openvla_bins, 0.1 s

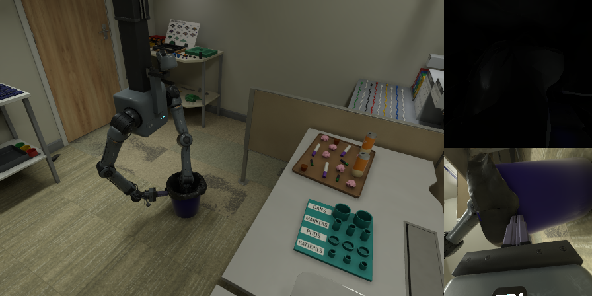R -412 333 1945, 95 -4 31, -14 84 53, 2. L -266 465 2065, 4 82 57, 98 -16 15, 2. Base. Camera 1581, 4 -83 -56

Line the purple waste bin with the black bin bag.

128 128 128 128 128 128 1 128 128 128 128 128 128 106 128 128 128
